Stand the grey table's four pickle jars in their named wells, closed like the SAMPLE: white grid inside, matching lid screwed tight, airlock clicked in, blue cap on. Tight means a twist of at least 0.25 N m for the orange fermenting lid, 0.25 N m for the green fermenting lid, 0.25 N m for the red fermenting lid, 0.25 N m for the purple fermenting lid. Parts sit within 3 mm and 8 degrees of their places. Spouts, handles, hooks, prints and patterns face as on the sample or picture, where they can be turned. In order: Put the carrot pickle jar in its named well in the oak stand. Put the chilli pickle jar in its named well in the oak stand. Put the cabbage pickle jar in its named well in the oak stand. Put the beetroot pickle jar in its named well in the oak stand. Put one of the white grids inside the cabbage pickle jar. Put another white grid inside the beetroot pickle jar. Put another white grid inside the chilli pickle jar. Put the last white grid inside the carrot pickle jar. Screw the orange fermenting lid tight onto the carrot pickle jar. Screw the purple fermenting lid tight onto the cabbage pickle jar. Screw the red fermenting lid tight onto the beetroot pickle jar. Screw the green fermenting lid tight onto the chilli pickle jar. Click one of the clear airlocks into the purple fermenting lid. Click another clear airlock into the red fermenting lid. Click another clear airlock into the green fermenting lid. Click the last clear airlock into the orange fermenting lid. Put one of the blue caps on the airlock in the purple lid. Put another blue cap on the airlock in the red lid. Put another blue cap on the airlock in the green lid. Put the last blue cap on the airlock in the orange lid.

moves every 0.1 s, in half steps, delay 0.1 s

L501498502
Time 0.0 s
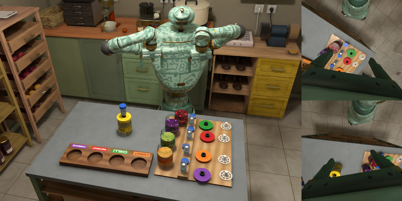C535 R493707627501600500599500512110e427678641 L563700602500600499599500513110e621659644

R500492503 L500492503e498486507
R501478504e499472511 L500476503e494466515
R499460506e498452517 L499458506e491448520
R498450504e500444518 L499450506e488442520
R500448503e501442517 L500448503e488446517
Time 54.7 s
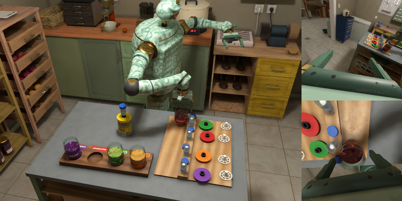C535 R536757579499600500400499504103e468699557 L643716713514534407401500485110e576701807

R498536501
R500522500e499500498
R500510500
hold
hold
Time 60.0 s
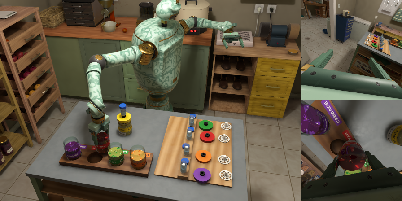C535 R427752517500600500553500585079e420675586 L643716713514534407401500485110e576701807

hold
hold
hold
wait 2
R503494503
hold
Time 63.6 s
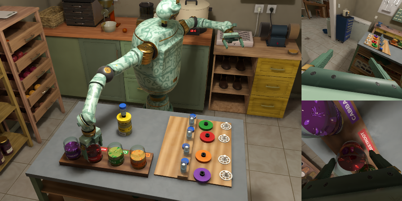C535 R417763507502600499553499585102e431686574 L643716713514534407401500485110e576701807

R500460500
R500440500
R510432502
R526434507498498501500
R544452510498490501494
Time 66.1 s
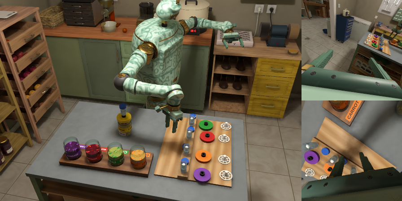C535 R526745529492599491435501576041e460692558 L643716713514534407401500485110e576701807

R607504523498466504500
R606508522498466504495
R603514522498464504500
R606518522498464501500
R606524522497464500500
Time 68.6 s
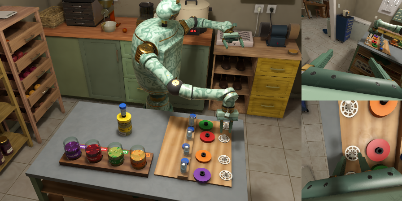C535 R596764542499598479400500504036e526709573 L643716713514534407401500485110e576701807

hold
hold
R500510500
R499522498499498498500
R497534500
R497538500500500497500
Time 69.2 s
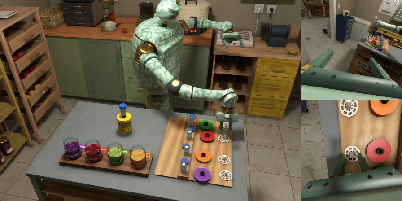C535 R595769542500598479400500504036e526711573 L643716713514534407401500485110e576701807

R498532501
R500518500
R500508500
hold
hold
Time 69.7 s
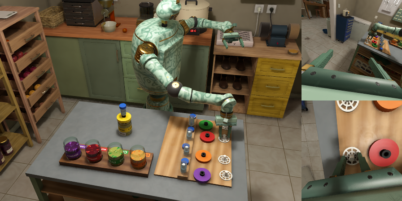C535 R595774542500598479400501504036e526713574 L643716713514534407401500485110e576701807

R498500501500500500464
hold
hold
R500498500
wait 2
R500488500
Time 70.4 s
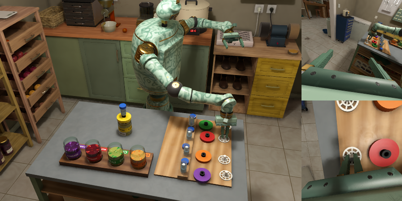C535 R595774542500598479400501504012e526713574 L643716713514534407401500485110e576701807

R496474498
R476460496500502500500
R454450494
R431446492500504500500
R416444489501506502500
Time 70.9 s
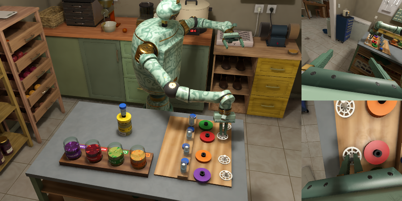C535 R589765541501598479400502505012e515710567 L643716713514534407401500485110e576701807

R406446486503508503500
R403448486501508502500
R399456487501506502500
R395464485501506502500
R395472485501508502500
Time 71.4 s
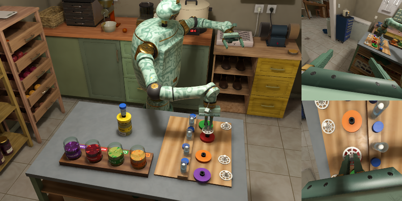C535 R561751537499598479401501511012e490704557 L643716713514534407401500485110e576701807

R393480487501508502500
R392486485501508502500
R391488483501506502500
R391490483501506502500
R388492486501508502500
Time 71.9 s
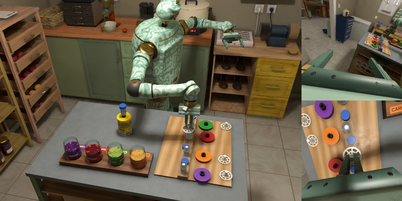C535 R533748534497598479402501517012e464696558 L643716713514534407401500485110e576701807

R391492486501508502500
R392492485501506502500
R392492485501506502500
R392492485500506500500
R392492485500506500500e430454547
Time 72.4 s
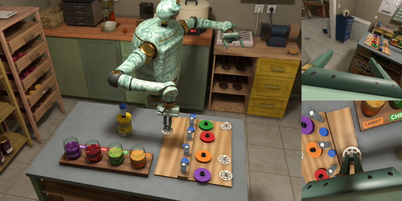C535 R505746530496598480403501523012e441683567 L643716713514534407401500485110e576701807

R391492486500506500500
R393492487500506500500
R392492485501506502500
R393492487501508502500
R392492485498508501500e458484550
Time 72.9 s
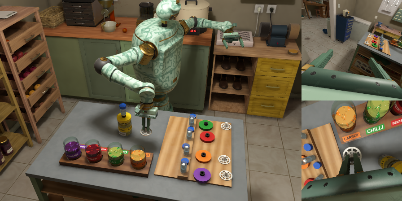C535 R477744526495598480404501529012e425673581 L643716713514534407401500485110e576702807

R392492485498506501500
R392492485500506500500
R393492487501506502500
R393492487501506502500
R395492485500506500500e478506533
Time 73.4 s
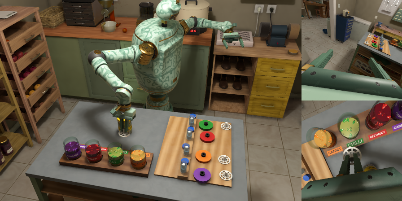C535 R448743522493598481406500534012e417670593 L643716713514534407401500485110e576701807

R392492485498508501500e480512529
R392492485498508501500
R392492485500506503500
R393494487501506502500
R392496485500508500500
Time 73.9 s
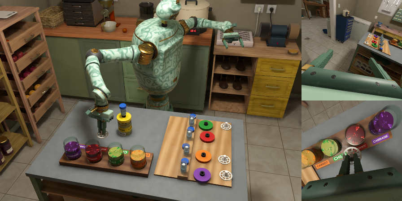C535 R423741519492598481408500539012e413673599 L643716713514534407401500485110e576701807

R393500487498508501500
R395500485498506501500
R401502486500506503500
R412504487500506503500
R434504489
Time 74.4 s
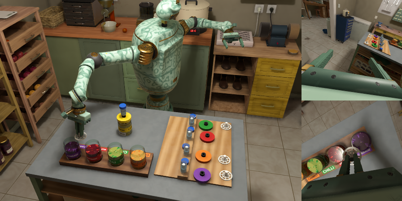C535 R393742515491598482411501545012e414679595 L643716713514534407401500485110e576701807

R461502493500502500500
R482500497
hold
hold
hold
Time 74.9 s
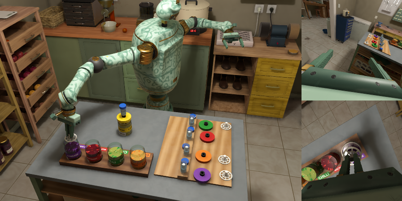C535 R388742514491598482411501546012e415681592 L643716713514534407401500485110e576701807

hold
hold
R502500499
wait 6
R496504495
R494510489499500498500
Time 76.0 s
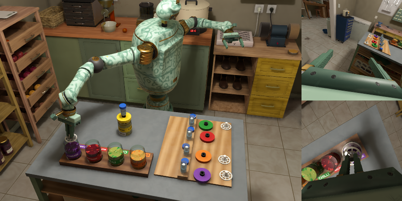C535 R388743514491598482411501546012e416681592 L643716713514534407401500485110e576701807

R494514489
R495516494
R496516498
R500518500
R500522500
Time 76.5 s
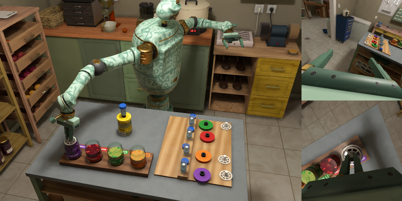C535 R387747512492598481411501546012e417684589 L643716713514534407401500485110e576701807

R500524500
R498528501
R498528501
R500526500
R500520500
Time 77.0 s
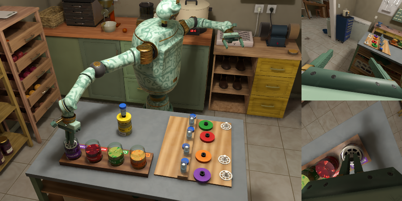C535 R386754512492598481411501546012e418688588 L643716713514534407401500485110e576701807

R500510500
hold
R500504500
hold
R500504500500500500512
hold
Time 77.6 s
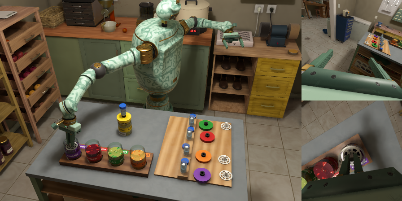C535 R387755512492598481411502546012e418689588 L643716713514534407401500485110e576701807

hold
hold
hold
R498490501
R498480501
